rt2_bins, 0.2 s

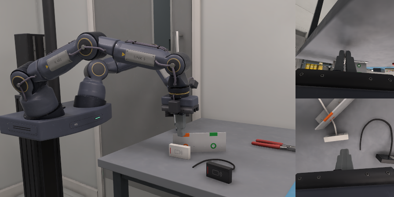R 684 -118 900, 1 8 -100, 100 -8 0, 0. L 535 185 828, 37 -63 -68, 86 51 0, 4. Camera 1070 -971 1158, -51 85 -15, 86 51 -3

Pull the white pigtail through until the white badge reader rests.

0 128 128 128 128 128 128 250 122 138 128 128 128 128 244
